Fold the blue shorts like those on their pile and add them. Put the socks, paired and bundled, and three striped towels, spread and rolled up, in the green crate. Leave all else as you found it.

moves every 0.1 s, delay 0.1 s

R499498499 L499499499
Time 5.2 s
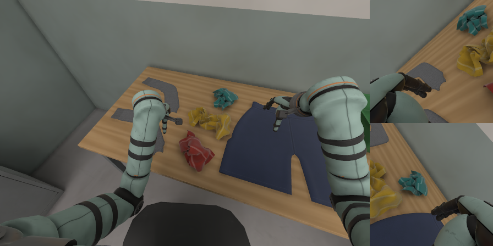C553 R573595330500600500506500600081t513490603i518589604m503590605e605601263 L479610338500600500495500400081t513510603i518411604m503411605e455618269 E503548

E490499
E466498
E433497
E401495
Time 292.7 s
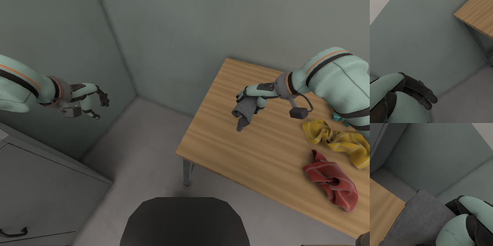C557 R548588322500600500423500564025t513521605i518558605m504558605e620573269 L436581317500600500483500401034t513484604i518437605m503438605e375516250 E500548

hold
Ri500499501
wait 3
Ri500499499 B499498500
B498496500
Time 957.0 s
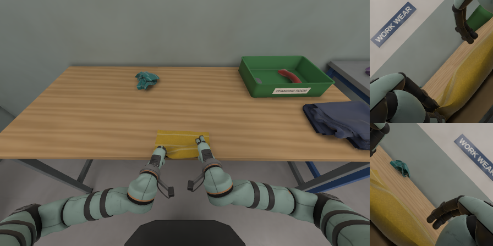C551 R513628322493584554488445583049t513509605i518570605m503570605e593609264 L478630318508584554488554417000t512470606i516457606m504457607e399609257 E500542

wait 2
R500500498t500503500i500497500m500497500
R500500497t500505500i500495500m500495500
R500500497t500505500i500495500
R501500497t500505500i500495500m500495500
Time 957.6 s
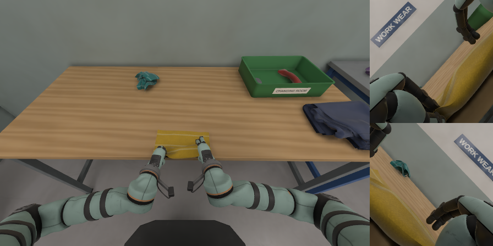C551 R513628321493584554488445583045t513510605i518567605m503568605e593610264 L478630318508584554488554417000t512470606i516457606m504457607e399609257 E500542

R501500497t500504500i500495500m500495500
R500500497t500504500
R500500497t500504500i500496500m500496500
R501501497t500504500i500496500m500496500
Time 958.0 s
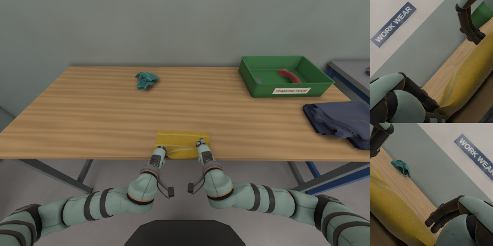C551 R513629320493584554488445583033t513516605i518561605m503561605e593610263 L478630318508584554488554417000t512470606i516457606m504457607e399609257 E500542

R501501497499499500500t500504500i500496500m500496500
R500500497t500505500i500496500m500496500
R500500497500500500500t500505500i500496500m500496500
R500500497t500505500i500496500m500496500
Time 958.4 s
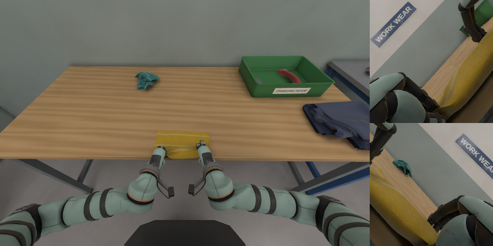C551 R514630319492584553488446583024t513520605i518556605m503557605e594610263 L478630318508584554488554417000t512470606i516457606m504457607e399609257 E500542

R500500497t500505500i500496500m500496500
R500500497t500505500i500496500m500496500
R501501497t500505500i500496500m500496500
R501501497t500505500i500496500m500496500e502498502
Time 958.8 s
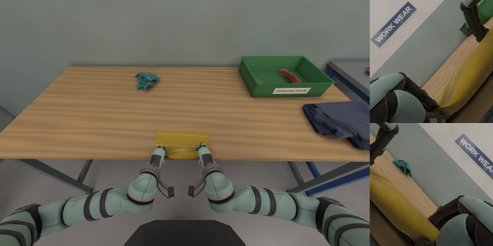C551 R514630318492584554488446583015t513525605i518553605m503553605e594610262 L478630318508584554488554417000t512470606i516457606m504457607e399609257 E500542

Rt500505500i500496500m500495500
Rt500505500i500495500m500495500
R500498499t500506500i500495500m500495500
Rt500506500i500495500m500495500
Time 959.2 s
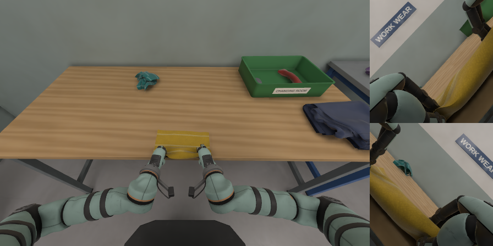C551 R514631318492584554488446583004t513531605i518547605m503547605e594610262 L478630318508584554488554417000t512470606i516457606m504457607e399609257 E500542

Rt500507500i500494500m500495500
Rt500509499i500493499m500494500
Rt500505498i499493498m500493499
Rt500512497m500495498
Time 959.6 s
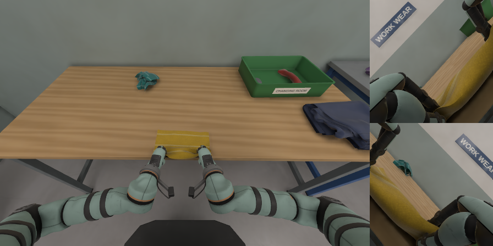C551 R514631318492584553488446583002t513531607i519545606m503544607e594610262 L478630318508584554488554417000t512470606i516457606m504457607e399609257 E500542

Rt501520494i498490496m501493496
Rt502527492i498488495m501492496
Rt502527491i499486495m501491496
hold
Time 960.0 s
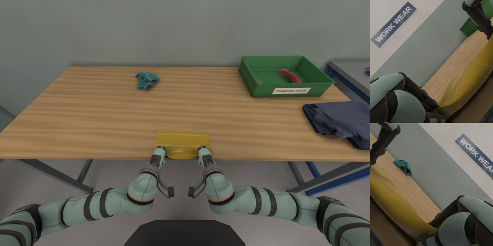C551 R514631318492584554488446583001t512530607i515543605m503543607e594610262 L478630318508584554488554417000t512470606i516457606m504457607e399609257 E500542

Rt503527491
Rm501491495
hold
R500499498 L500499499
R501497495499500500500 L500497495499500500500
R501495492497500500500 L499495491497500500500
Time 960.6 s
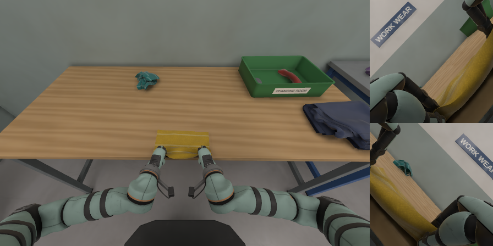C551 R514631318492584554488446583000t512531606i514544606m502543607e594610262 L478630318508584554488554417000t512470606i516457606m504457607e399609257 E500542

R500493488495500500500 L499494487495499500500
R500493485494500499500 L500493485494499501500
R500494483493500499500 L500494483493500502500
R500495484491501499500 L500495484491500502500e505505496
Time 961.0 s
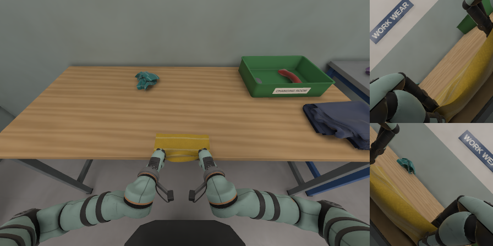C551 R514629313493588548487452587000t512531606i514544606m502543607e594612259 L478629313507588548488548413000t512470606i516457606m504458607e399611254 E500542

R500495488488501498500 L500495488488500501500e509506499
R500494492485500497500e487507499 L500494492485500502500e513508500
R500493496484500498500e483507501 L501493496484500502500e518509502
R500493500484500498500e479508502 L501493500484500502500e521509505
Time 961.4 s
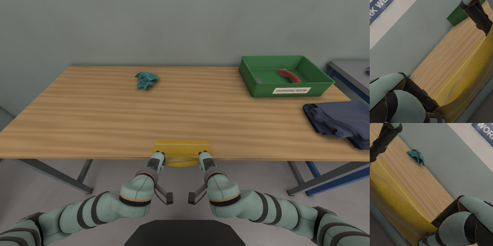C551 R514627307496595531487469594000t512531606i514544606m502543607e589615257 L477627307505595531487532406000t512470606i516457606m504458607e403614253 E500542

R500493506484500497500e475508505 L500494506484500503500e524508509
R500494511484500497500e472506508 L500494511483500503500e527506512
R499495513484500498500e471504509 L500495513483500502500e528505514
R500496513484500499500e471503510 L500496513484499501500e527503515
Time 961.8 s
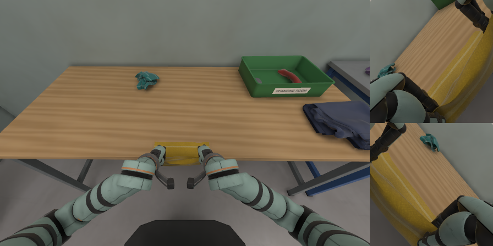C551 R514625309499600506486493599000t512531606i514544606m502543607e579618259 L477625309501600507486507401000t512470606i516457606m504458607e413617257 E500542

R500497513483500499500e473500512 L500497513484499501500
R500498512483500499500e480494518 L501498512484500501500
R500499511484501500500e490489523 L501499511484500500500e513492522
R500499510484501500500e499485527 L500499510484500500500e500485529
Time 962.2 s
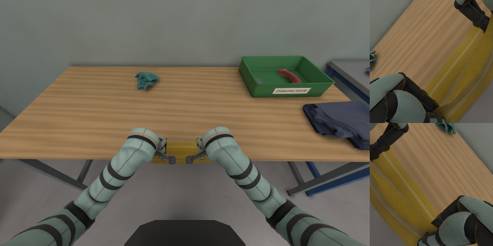C551 R514624314500598480486520597000t512531606i514544606m502543607e568618264 L477625314500598481487481403000t512470606i516457606m504458607e424618263 E500542

R499499508484500500500e506481529 L500499508483500500500e491479531
R500500506484500500500e512478528 L500500507483500500500e487476530
R501502505484500500500e513477526 L500502505484500500500e488475527
R501503504484500500500e511478523 L500503504484499500500e490477523
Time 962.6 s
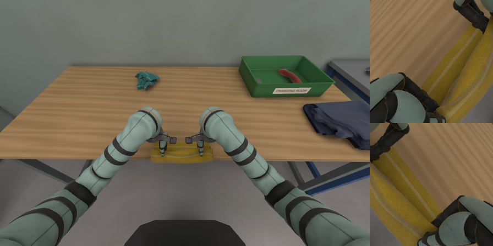C551 R514625317500590457487543589000t512531606i514544606m502543607e570610276 L478625317500590457487457411000t512470606i516457606m504458607e422609276 E500542

R500504504483501501500e507479521 L500504505483499499500e494479521
R500505505483501501500e503480519 L500505506483500499500e497480519
R500505506484500501500e500481517 L499505507484500499500e500481517
R500505506485500501500e497483515 L499505507485500499500e504484515
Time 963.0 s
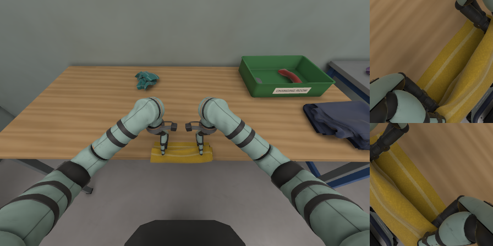C551 R514627319500576435487564575000t512531606i514544606m502543607e573600286 L478627319500576435487436425000t512470606i516457606m504458607e419599285 E500542

R501504505488500501500e496488511 L500504505488500499500e506490510
R501502503492500501500e496492507 L500503502492500499500
hold
R500499499 L500499499
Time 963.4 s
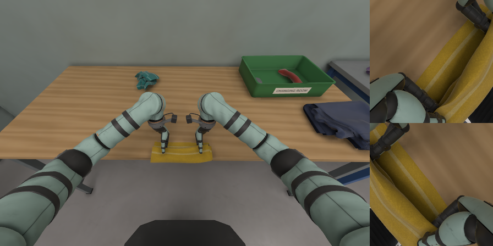C551 R514629321500562422486577562000t512531606i514544606m502543607e572595291 L477629321501562422486423438000t512470606i516457605m504458607e420594290 E500542

hold
hold
hold
R501498498508500500500t503525492m502492496 L499497498508500501500t502479492i500511495m500507495
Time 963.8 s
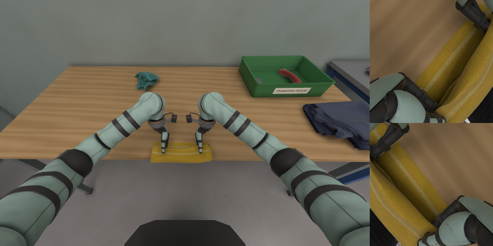C551 R514629321499562422486578562000t512531606i514544606m502543607e572595291 L478629321501562422486423438000t512470606i516458605m504458607e421594290 E500542

R501497497515500499500t502514496i503493498m501500498 L498496497516500501500t501489496i501502499m499499498
R500497498517500499500t501495499i503508500m501513499 L499497497518500501500t501506499i502485502m499485499
R500498500517499499500t501484498i502520499m501518499 L500498499517501501500t501517499i502479500m500480500
R500498501516499500500t500480497i502521499m501521498 L500498501515501500500t500520499i501479499m501483499e501514488
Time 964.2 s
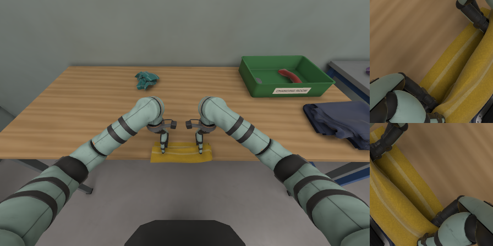C551 R514629321500577436487563577005t513531606i516547606m502549606e575598288 L477629322500578437487438423007t513470605i517451607m503451606e418598287 E500542

R500498502515500500500t500483498i501517499m501514499 L501498502514500500500t500514499i500487498m501487499
R500498502514500499500t500492499i501507499m501507499e499512488 L501499502514500501500t500506500i500495499m500494499
R499498501514500499500i500501500 L500498501514500501500
R499498501513500500500 L500498500513501500500
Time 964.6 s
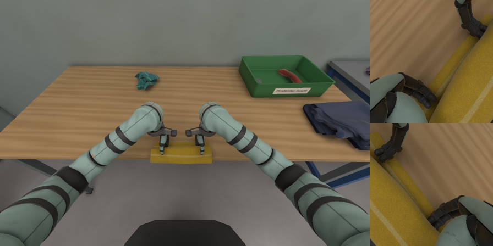C551 R514629323501590456487544589041t513513604i518566605m504566605e575603283 L477629323499590456487456411040t513487604i518434605m504435605e417603281 E500542

R499499501512499500500 L501499501512501500500
R500500501511499499500 L501499502511500501500
R500500502510500499500 L501499502510500501500
R500500502509500500500 L501500502509500500500
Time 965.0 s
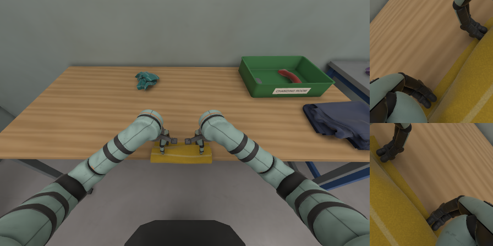C551 R514630325502596472486528595041t513513604i518565605m504566605e576606279 L477629325498596472487472405040t513487605i518434605m503435605e416606277 E500542

R499499502508500500500 L501500502508500500500
R499500501507500500500 L500500501507500500500
R500501501506500500500 L500501501507501500500
R500500501504500500500
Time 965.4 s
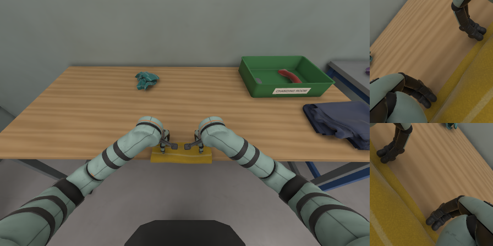C551 R514630326502599484486516598041t513513604i518565605m504566605e578608277 L478630327498599484487484402040t513487605i518434605m503435605e415608275 E500542

hold
hold
hold
R500497500 L500497500
L500497501
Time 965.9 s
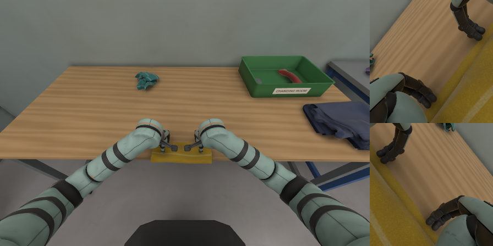C551 R514631327502599486486514598041t513513604i518565605m504566605e578608276 L478630327498599486486486402040t513487605i518434605m503435605e415608274 E500542

R500497502 L500497503
R500497504 L500496504
R500497505 L500497504
R500497505 L500498504
